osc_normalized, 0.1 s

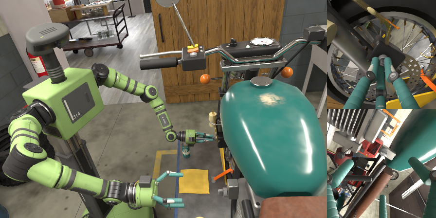R 700 -188 1092, 93 36 -3, -31 85 43, 102. L 613 375 827, 94 33 -8, 25 -84 -48, 12. Camera 922 -579 1714, -44 71 -55, 89 44 -14

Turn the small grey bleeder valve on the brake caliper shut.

[0.000, 0.000, 0.000, 0.000, 0.000, 0.000, -1.00, 0.000, 0.000, 0.000, -0.009, -0.010, -0.003, 0.38]
